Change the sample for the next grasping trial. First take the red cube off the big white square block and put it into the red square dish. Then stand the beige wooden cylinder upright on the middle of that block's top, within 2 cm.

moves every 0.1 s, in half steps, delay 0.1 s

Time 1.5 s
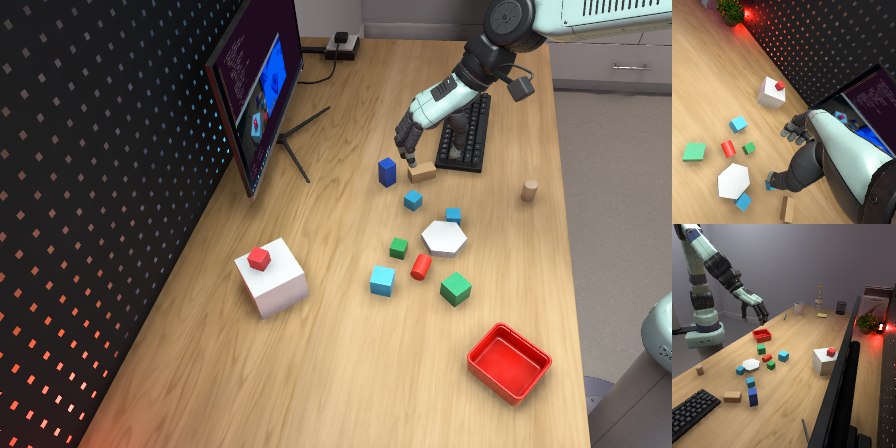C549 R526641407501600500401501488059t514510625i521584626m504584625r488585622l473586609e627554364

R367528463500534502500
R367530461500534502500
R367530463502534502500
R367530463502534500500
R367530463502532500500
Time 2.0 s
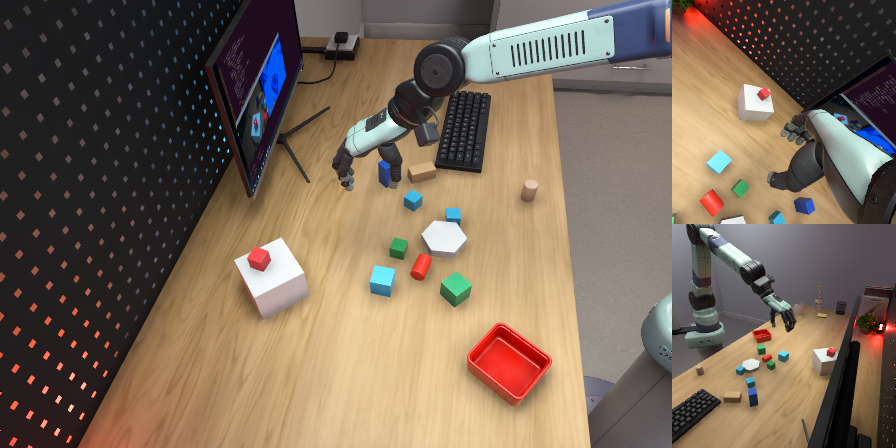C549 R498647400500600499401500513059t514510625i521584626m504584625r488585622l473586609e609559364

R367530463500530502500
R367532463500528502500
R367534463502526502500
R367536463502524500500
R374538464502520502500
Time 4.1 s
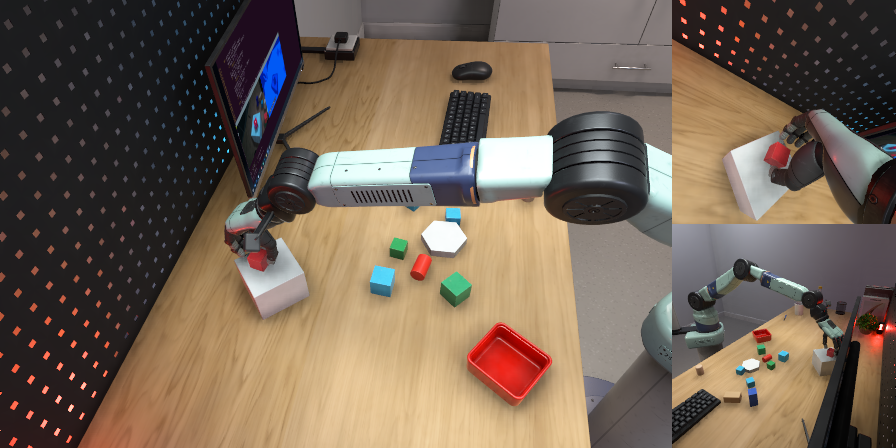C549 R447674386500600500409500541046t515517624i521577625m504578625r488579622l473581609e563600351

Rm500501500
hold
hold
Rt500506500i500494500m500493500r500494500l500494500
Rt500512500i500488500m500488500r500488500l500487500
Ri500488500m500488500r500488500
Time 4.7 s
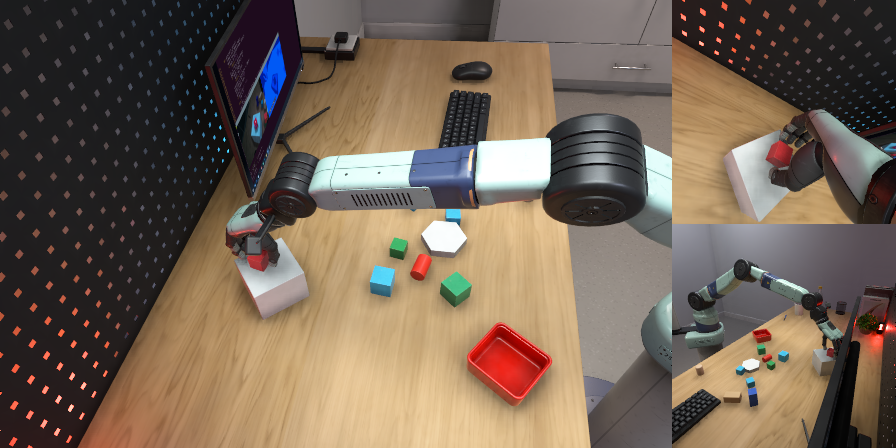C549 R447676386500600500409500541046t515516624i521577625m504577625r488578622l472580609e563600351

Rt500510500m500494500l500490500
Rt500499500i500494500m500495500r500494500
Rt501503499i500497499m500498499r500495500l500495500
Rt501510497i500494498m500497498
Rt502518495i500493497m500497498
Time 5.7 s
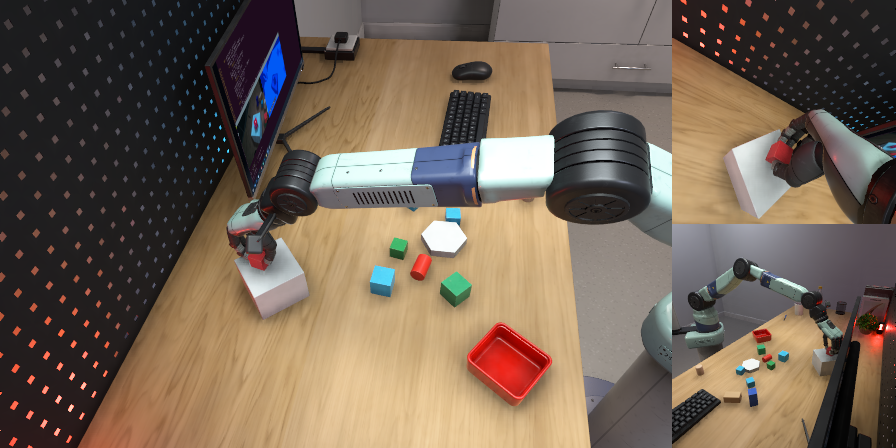C549 R448673386500600500409500541025t515527624i521567625m504567626r488561622l472563609e564598351

R608480448500504500500
R620490442500508500500
R623498441500514498500
R624502443500516498500
R624506443500516498500
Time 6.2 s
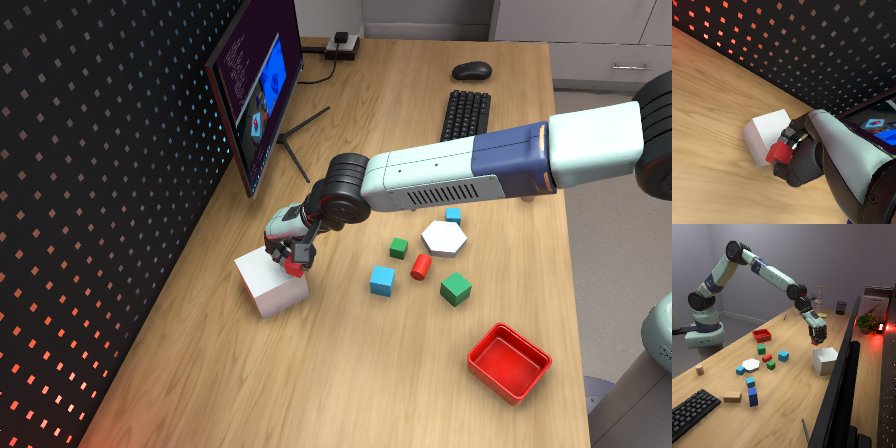C549 R468669376499600500410499544025t515527624i521567625m504567626r488560622l472563609e578579340

R624508443500518498500
R623510441502518498500
R623510441502520498500
R623510441502520498500
R623510441500520498500
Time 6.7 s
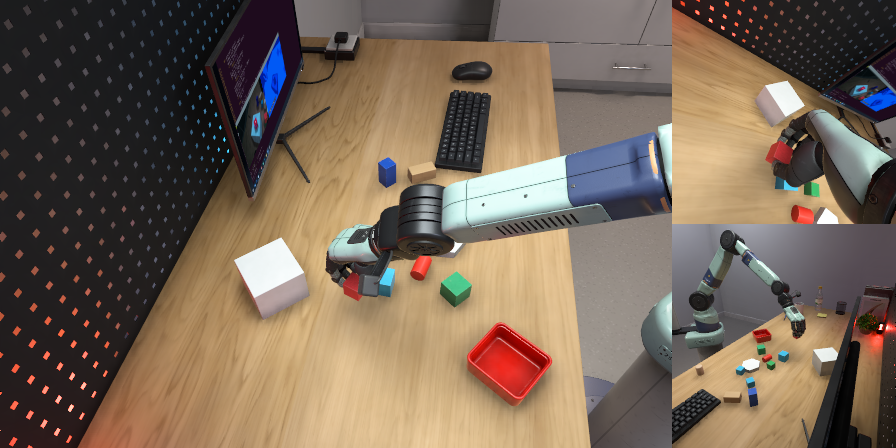C549 R494671364500600500417500555025t515527624i521567625m504567626r488560622l472563609e595568324

R621510441500520500500
R621510441500518500500
R621510441500518498500
R623512441500516498500
R621516441502516498500
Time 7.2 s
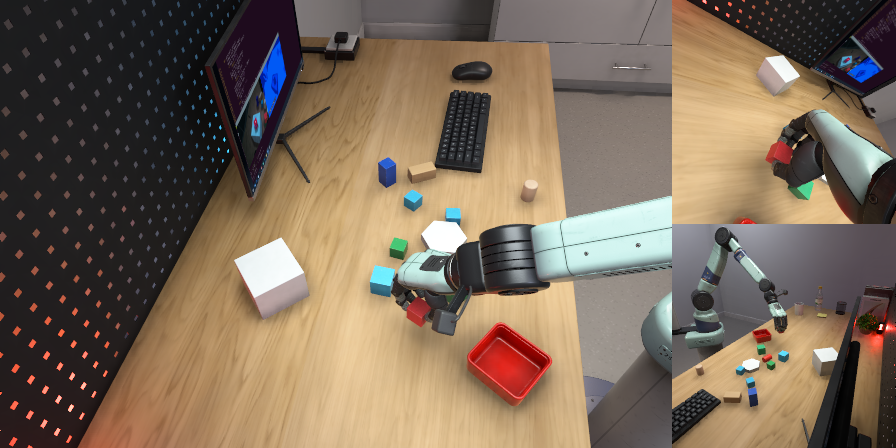C549 R520673352499600500425500566025t515527624i521567625m504567626r488560622l472563609e615564308

R622518443502514500500
R614524447502510500500
R603528451500506500500
R580536461
R560538471500502498500
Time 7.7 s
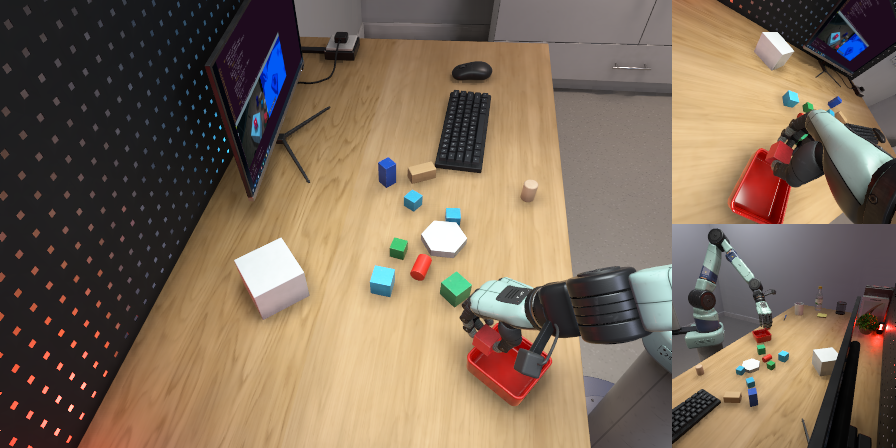C549 R544677340499600500431499573025t515527624i521567625m504567626r488560622l472563609e636565297

R534530484
Rt500514497m501494498
R504504497
hold
hold
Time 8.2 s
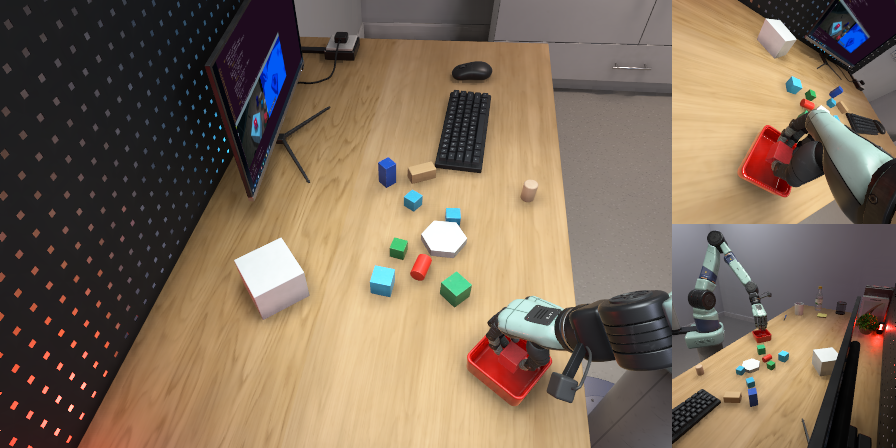C549 R552682336500600500432500573025t514526624i521566625m504567626r488560622l472563609e640567293

R500516500
R498534500
R498548500
R500552500
R500546500
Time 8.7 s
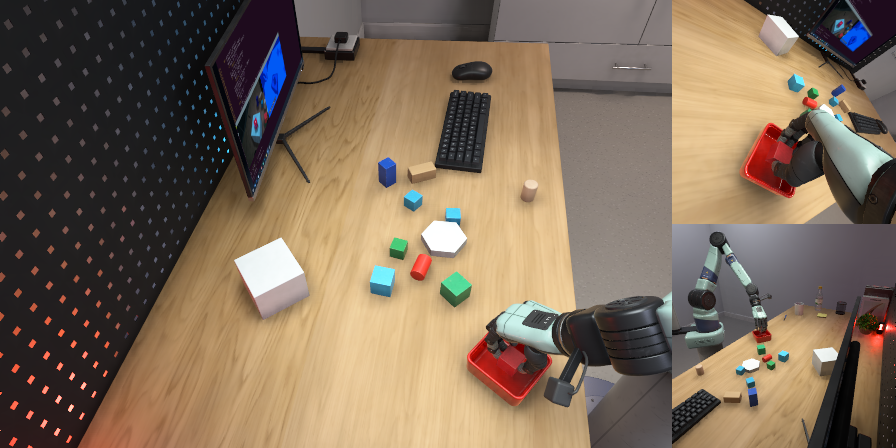C549 R552686336500600500432500573025t514526624i521566625m504567626r488560622l472563609e637569291

R500540500t502515496i499491498
R500532500
R500524500
hold
R500506500
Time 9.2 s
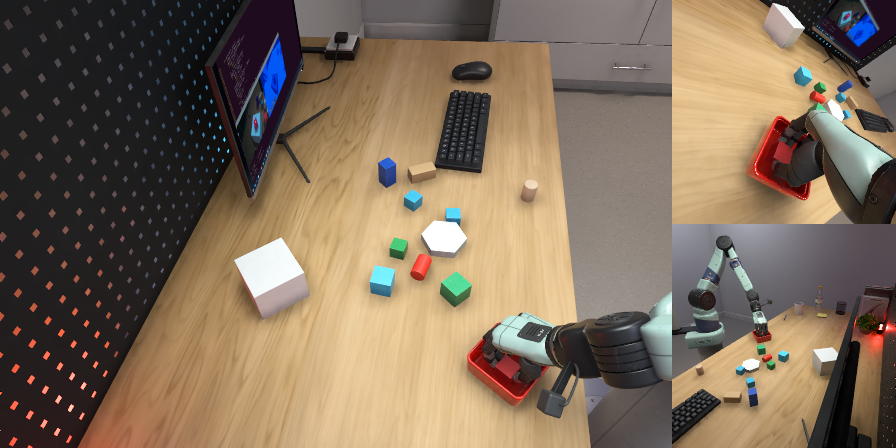C549 R552695336500600500432500573025t515526624i521566625m504567626r488560622l472563609e630573286

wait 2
R502500500t501508498i500495499m500497499
Rt500499500i500499500m500499500
Rt500498500i500502500m500502500r500502500l500502500
R500500500t500496500i500504500m500504500r500505500l500505500
Rt500496500i500505500m500505500r500506500l500506500
Rm500504500r500504500l500504500
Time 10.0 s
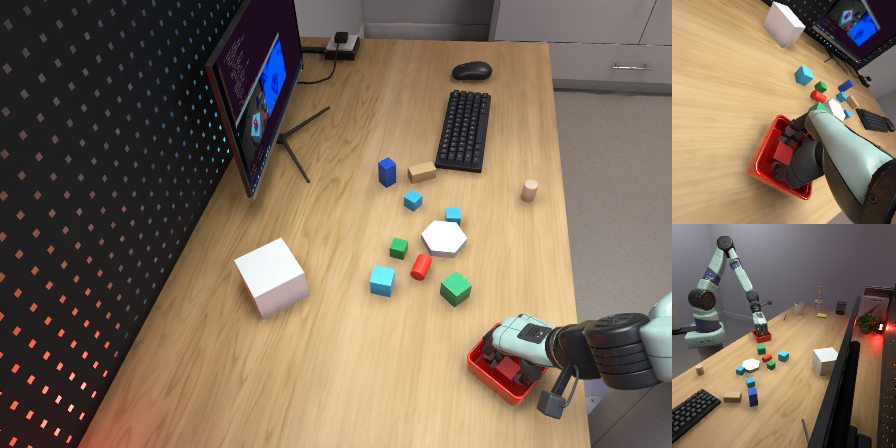C549 R552695336500600500432500573030t515523624i521568626m504568625r488562622l472565609e630573286

Rt500499500i500503500r500509500l500508500
hold
R500496500
R500478500
R501456504
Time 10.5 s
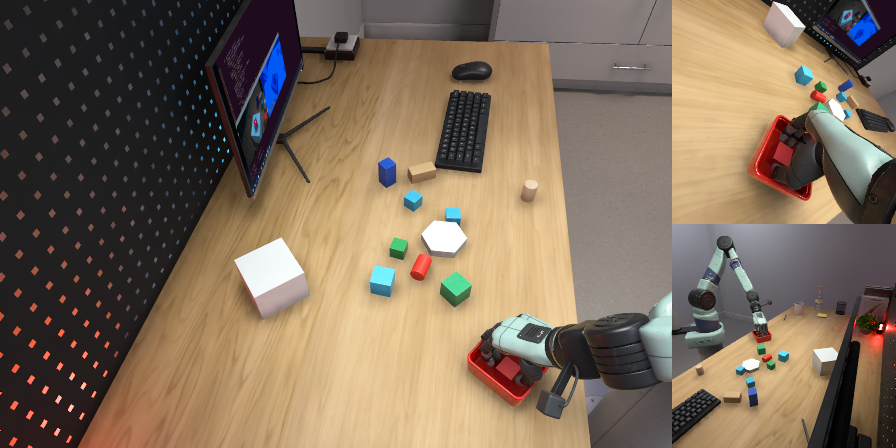C549 R552695336500600500432500573037t515521624i521573626m504572626r488573622l472574609e630573286

R500428520e544454551
R498412545e544442573
R496418580
R495436607
R497460629
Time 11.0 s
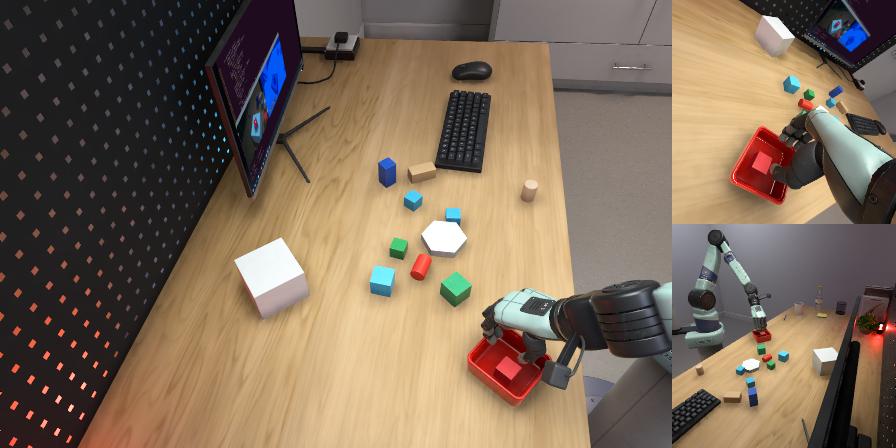C549 R552681342500600500432500573037t515521624i521573626m504572626r488573622l472575609e637565297

R496476637
R499490638
R503496638
R512498636
R520498633
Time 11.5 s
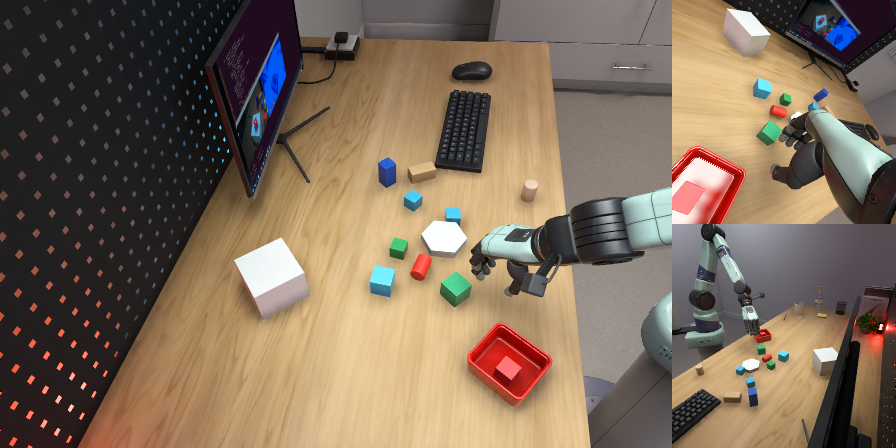C549 R551676369501600500432501573037t515521624i521573626m504572626r488573622l472575609e630557315

R529498625
R536498618
R542500606
R543500590
R540500576e513492559
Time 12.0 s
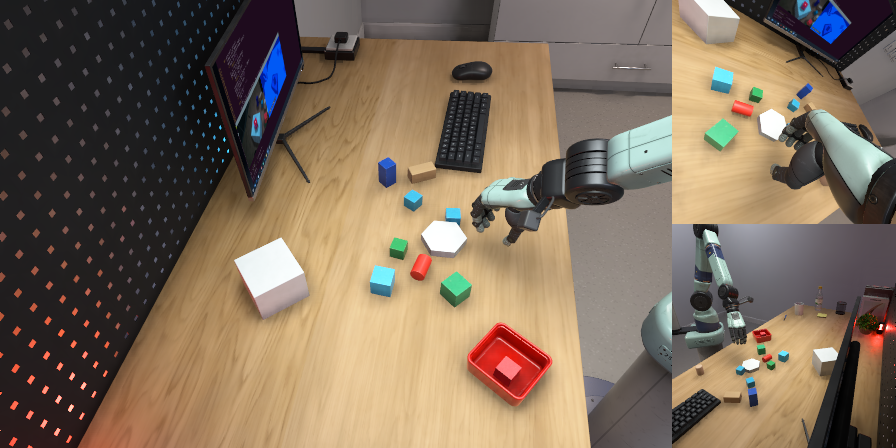C549 R557676395500600500432501573037t515521624i521573626m504572626r488573622l472575609e627553335

R541500568e516494552
R539500560e517496548
R538500554e520496545
R535500547
R534502543
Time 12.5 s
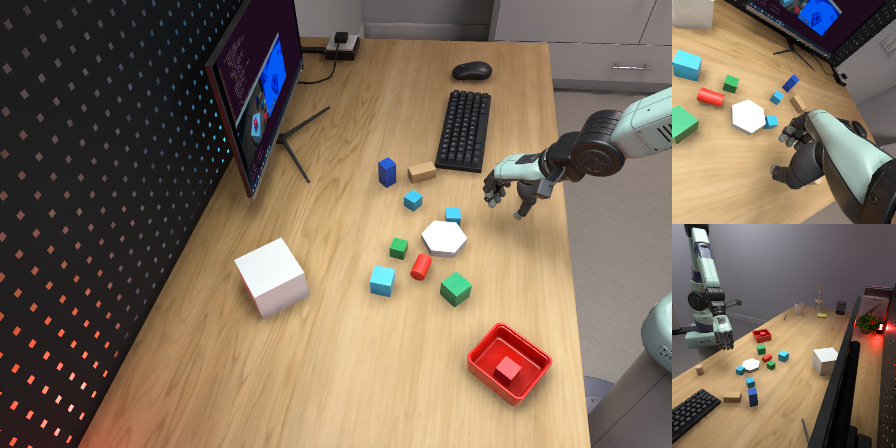C549 R566676409500600500432500573037t515521624i521573626m504572626r488573622l472575609e630551347

R534500543
R534500541
R534500541
R531502539
R531504539
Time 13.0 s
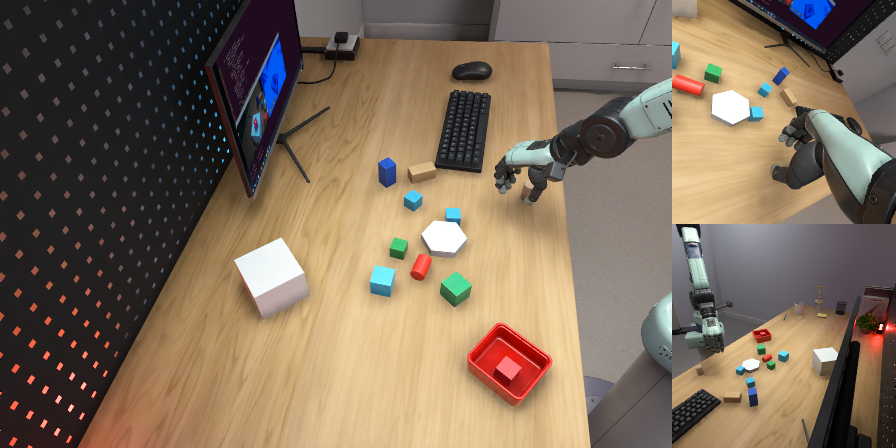C549 R573676417500600500432500573037t515521624i521573626m504572626r488573622l472575609e636551355

R531504539
R533504539
R536506544
R542510551
R545512557
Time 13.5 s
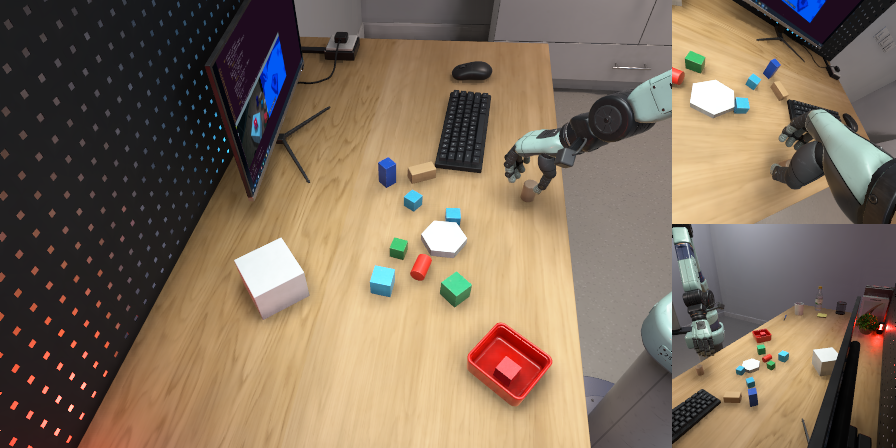C549 R579677425500600500432500573037t515521624i521573626m504572626r488573622l472575609e641552362

R541520556
R534530551
R523530535
hold
hold
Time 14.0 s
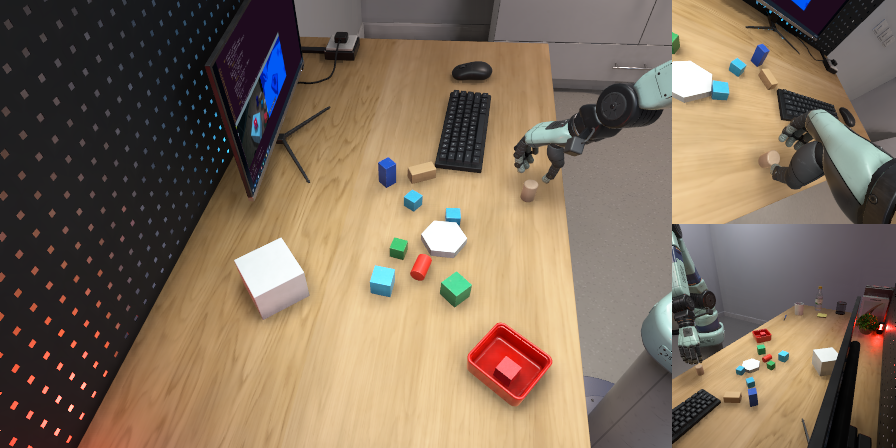C549 R587681436500600500432500573037t515521624i521573626m504572626r488573622l472575609e648555375

hold
hold
R500518500t500494500i500506500m500506500r500506500l500506500
R502538500
R502554500
R502556500
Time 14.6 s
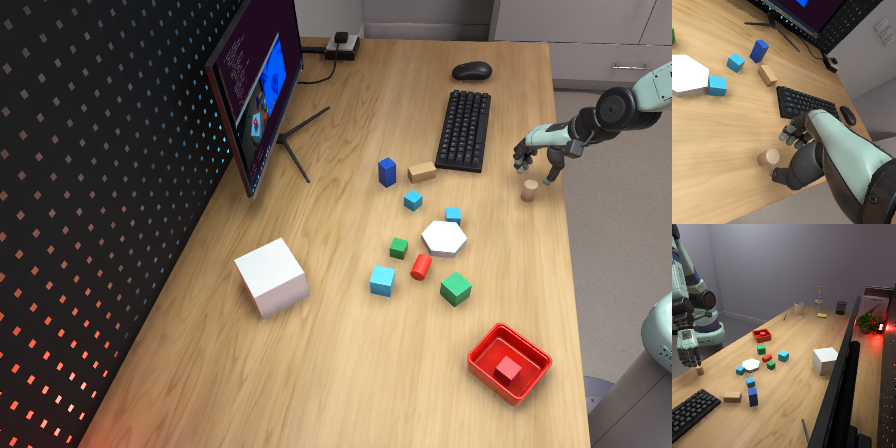C549 R587684437500600500432500573045t514517624i521577626m504577626r488578622l472579609e648556378

R500548500e500524555
R500538500
R500522500
hold
hold
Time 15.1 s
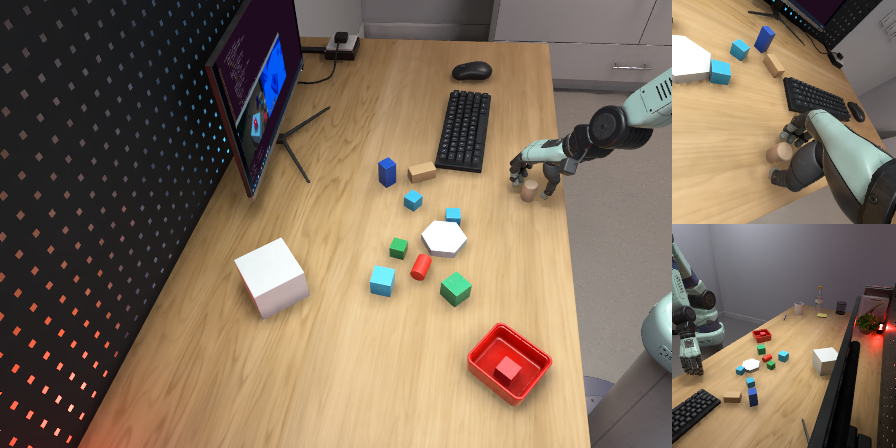C549 R588694437500600500432500573048t514515624i521579626m504578626r488579622l472581609e648560389

hold
Rt501506501i500494500m500494500r500494500l500494500
Rt501512501i500488500m500488500r500488500l500488500
Rt500512500i500487500m500488500r500488500l500488500
Rt500505500i500494500m500496500r500493500l501494500
Rt500506498i500496499m500498499r500494500l501495500
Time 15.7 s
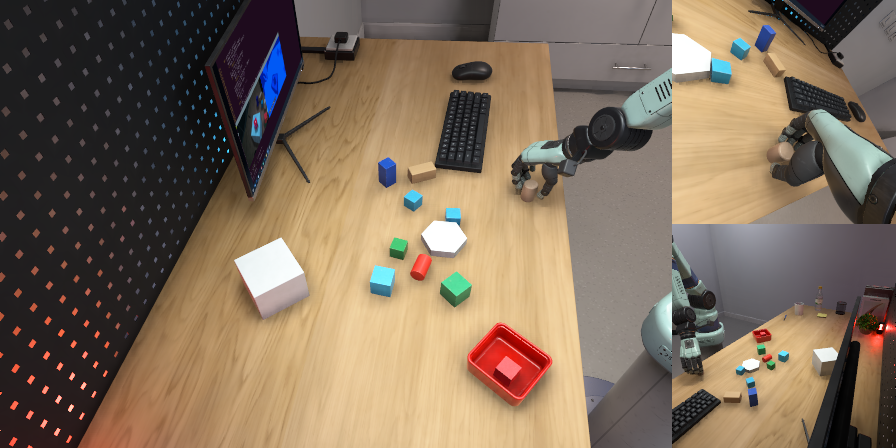C549 R588694437500600500432500573029t515525625i521569626m504568626r488569622l472570609e648560389

Rt501512497i500494498m500497499r500494500l500495500
R500496500m500496499
R500478500i500493499m500496499
R496454499t501510497i499493498
R476428492t501511497i499492498m500495498l500499500
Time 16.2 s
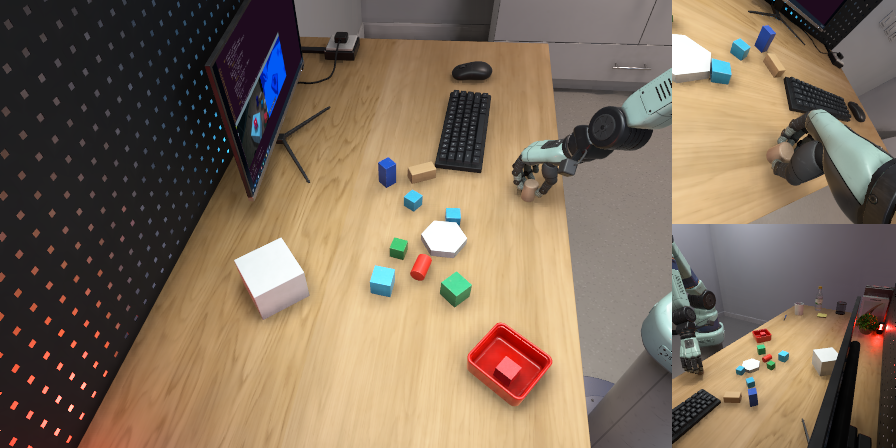C549 R588693437500600500432500573024t515528624i521567625m504567625r488561622l472564609e648560388

R452414482r500499500
R428422472500498500500
R412438465500496500500
R401456461500494500500e439490442
R393466458500492500500
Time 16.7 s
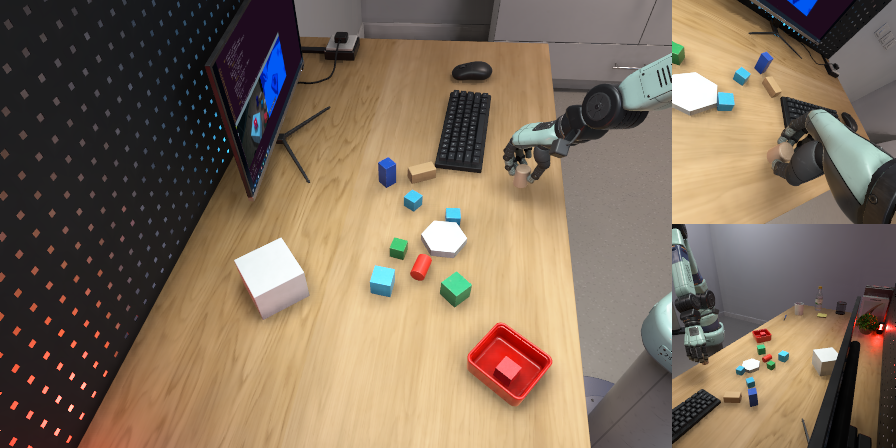C549 R578679433500600500431500573024t515528624i521566625m504566625r488560622l472563609e640553370

R387474458500490500500
R380480455500490500500
R373484452500488500500
R371486448500486500500
R371490448500486502500
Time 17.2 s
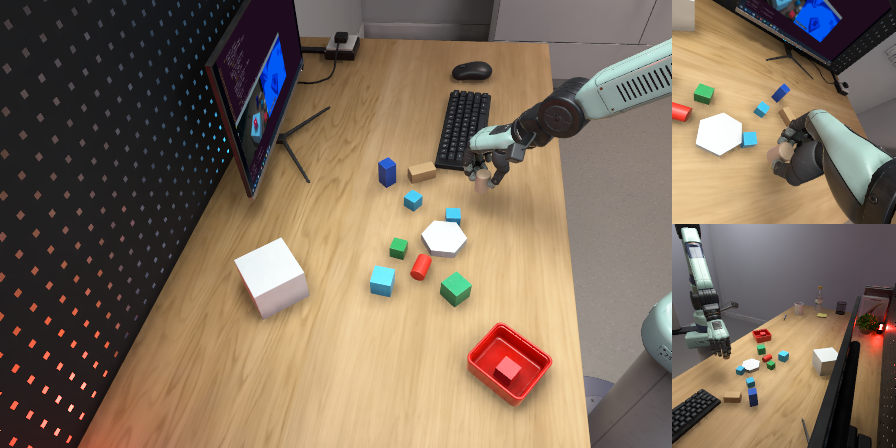C549 R555673424500600500427500568024t515528624i521566625m504566625r488560622l472563609e626554362

R371490448500484502500
R371490450500484502500
R371490450500484500500
R371490450500486500500
R371492448500486500500
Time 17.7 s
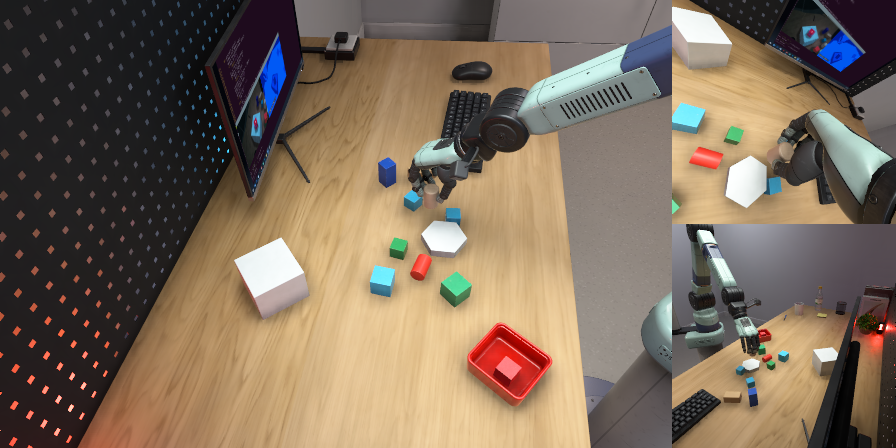C549 R528671414500600500420500560023t515528624i521566625m504566625r488560622l472563609e612557360

R371490448500484502500
R371490450500484502500e436534504
R371490450500484502500e436538506
R371492450500486500500t500512497e432542504
R373492450500488500500
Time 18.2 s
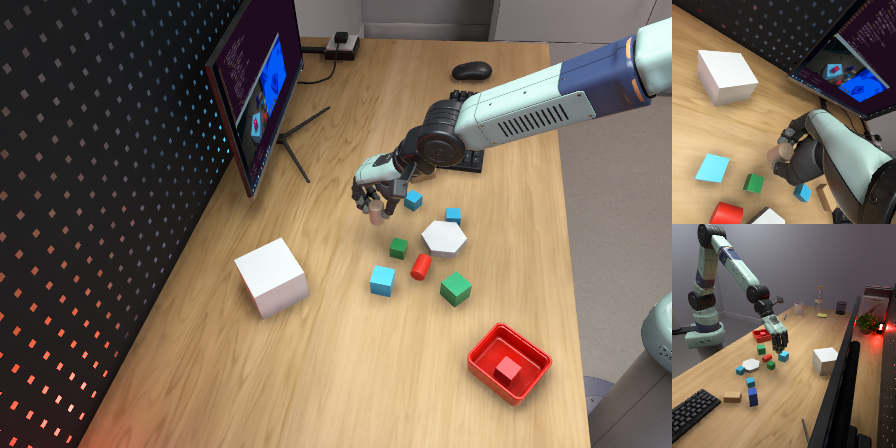C549 R501669404500600500414500550023t515528624i521566625m504566625r488560622l472563609e598564359

R371490450500488500500
R373492450500488502500t500511498
R371492450500490502500
R375496451500492502500
R380498453t501511497
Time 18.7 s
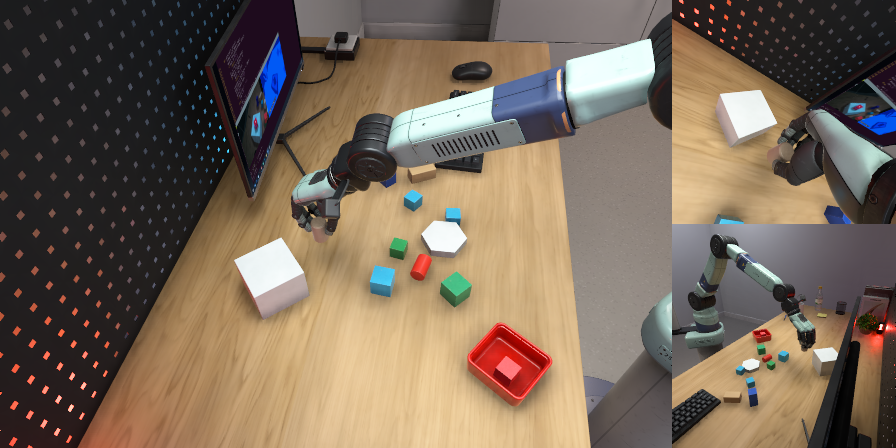C549 R474667394500600500410500543024t514528624i521566625m504566625r488560622l472563609e583575359

R393504458t501512497
R412512465t501511497
R437516475t501513497i500492498m500495499
R465514486t501511497i500493498
hold
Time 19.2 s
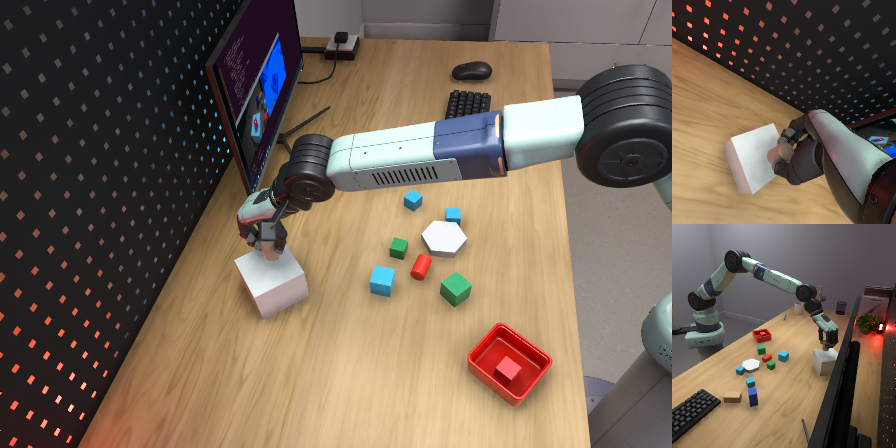C549 R453668386500600500409500541023t514528624i521566625m504566625r488560622l472563609e569591356

hold
hold
hold
R500514500
R500526500
R500534500
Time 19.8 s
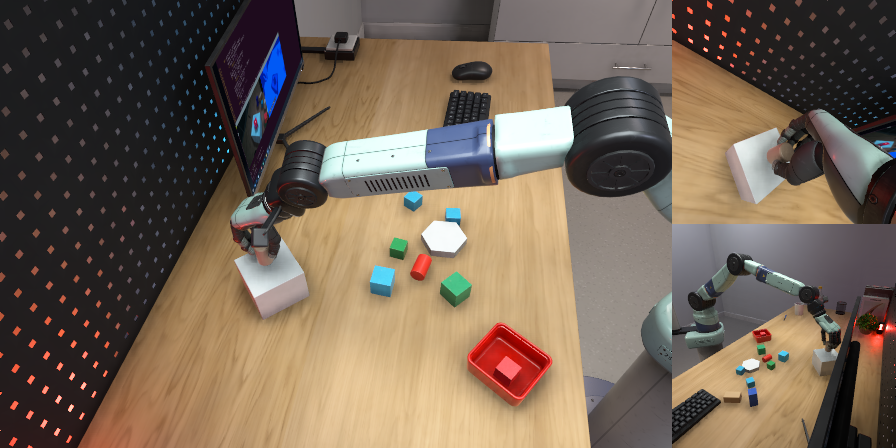C549 R451669385500600500409500541023t514528624i521566625m504566625r488560622l472563609e568593356

R500528502
R500518502
hold
Rt502512497
R502504500t502514496i499493498m501495498
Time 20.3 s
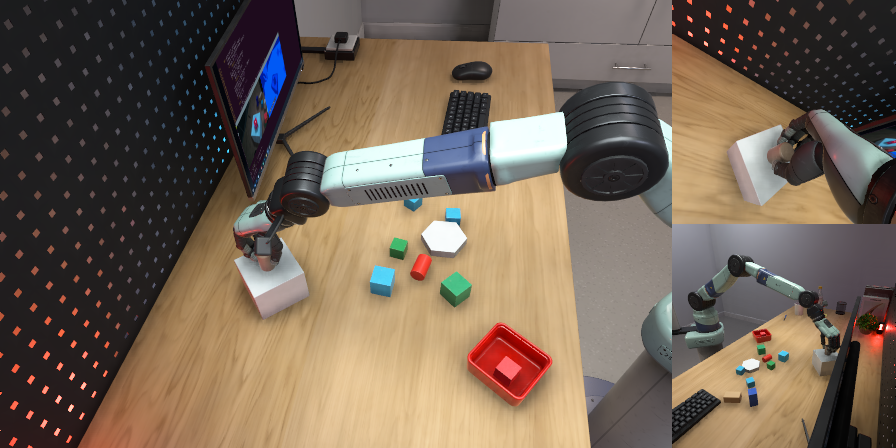C549 R451674385500600500409500541023t514528624i521565625m504566625r488560622l472563609e567594356

Rt502516496i499492498
Ri499491498m501494498
R500500500
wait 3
Rt501510498i500494499m500496499
Rt500502500i500499500m500499500
Rt500498500i500502500m500502500r500502500l500502500
Rt500496500i500504500m500504500r500504500l500504500
Rt500492500i500508500m500508500r500512500l500510500
Rt500483500i500516500m500516500r500517500l500517500
Rt500487500i500513500m500512500l500515500
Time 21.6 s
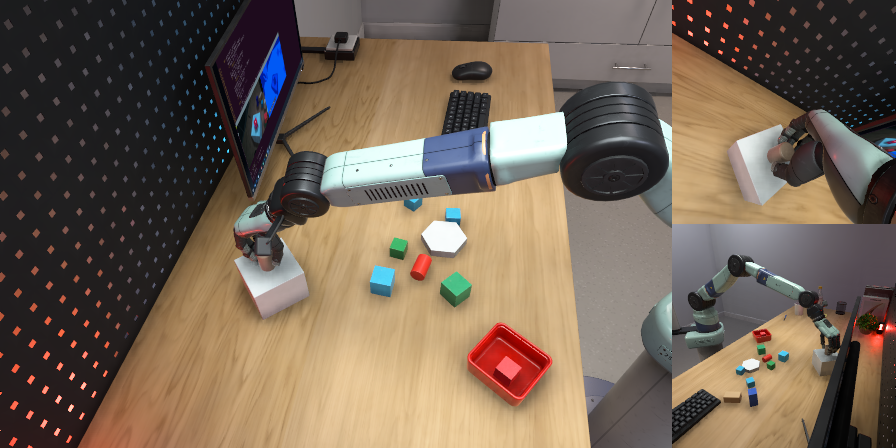C549 R451674385500600500409500541032t514524625i521570626m504570626r488565622l472567609e567594356

Ri500508500r500512500l501510500
Rl501506500
Rt501500500
hold
hold
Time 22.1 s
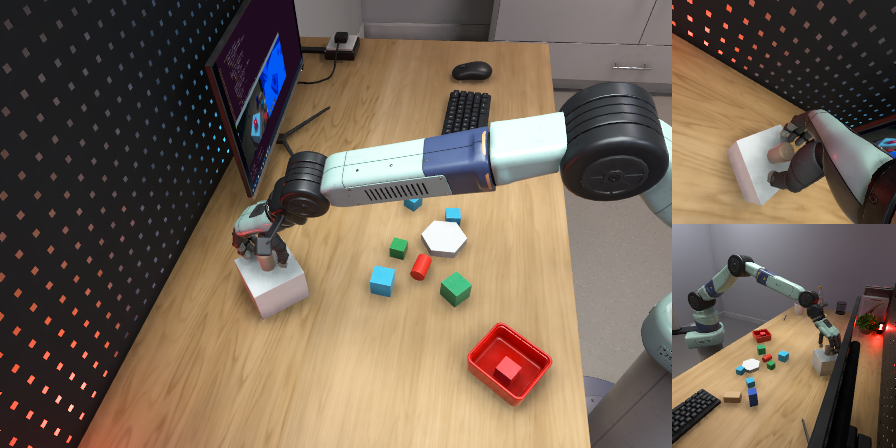C549 R451674385500600500409500541057t515511625i521583626m504582626r488583622l473585610e567594356

R500492500
R500470500
R506440499
R517408495
R541396489
R569404479
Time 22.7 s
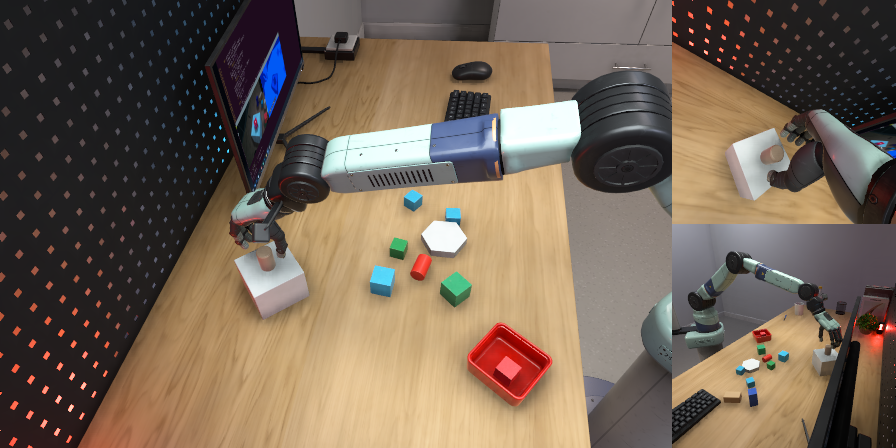C549 R452664384500600500409500541056t515511625i521583626m504582626r488583622l473585610e569591356

R589428476
R589454476
R571472479
R542486486
R519494494
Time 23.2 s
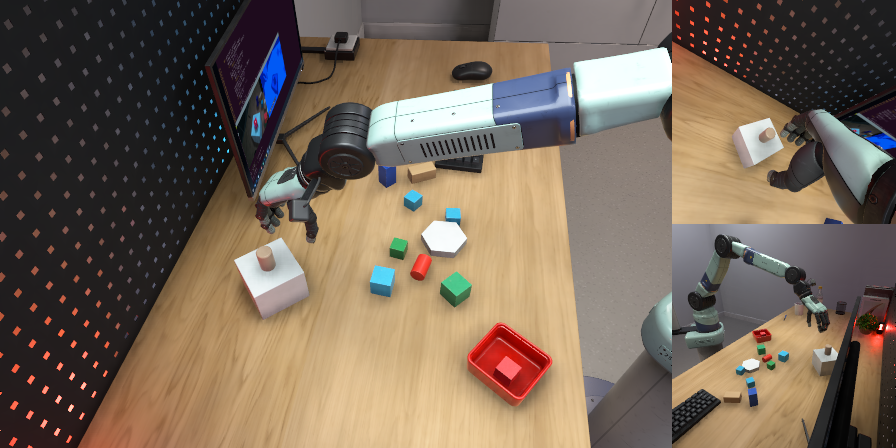C549 R468651380499600500409499541056t515511625i521583626m504582626r488583622l473585610e584574352

hold
hold
hold
R500500500
hold
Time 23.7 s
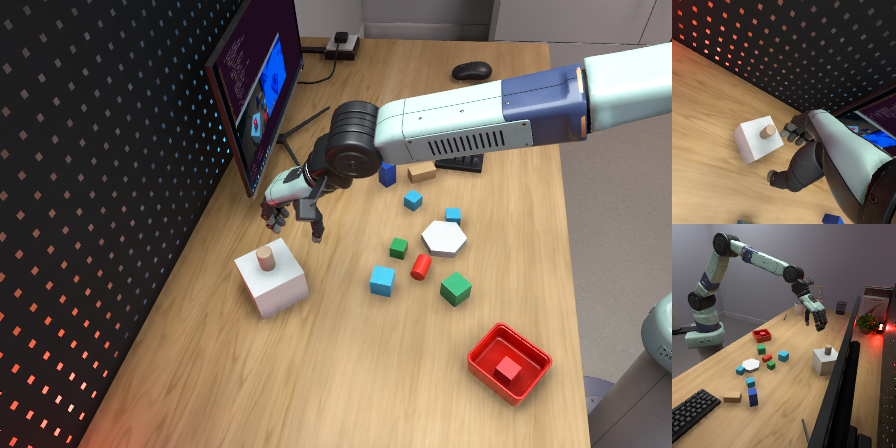C549 R470651380500600500409500541056t515511625i521583626m504582626r488583622l473585610e586572351

hold
hold
hold
hold
hold
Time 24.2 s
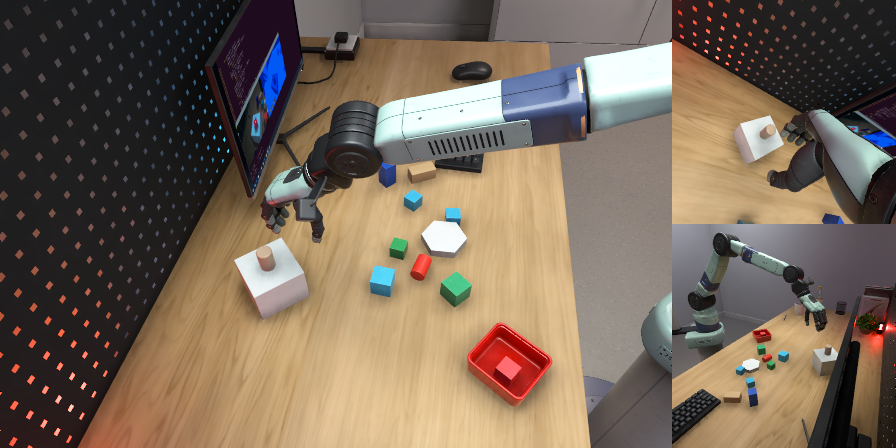C549 R470651380500600500409500541056t515511625i521583626m504582626r488583622l473585610e586572351

done
